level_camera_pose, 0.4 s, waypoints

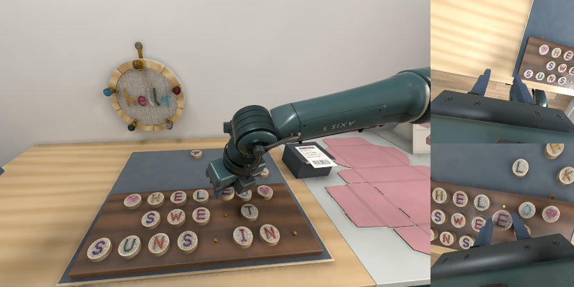R 27 321 300, -15 94 30, 89 0 45, 40. L -383 182 207, -1 99 14, 100 0 7, 50. Base. Camera 412, 0 53 85, 100 0 0
R507580325485594530589500545040 L404545302499599514600500507050 B500500500

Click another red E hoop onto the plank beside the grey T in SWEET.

R505580318483594529586500550030 L404546302
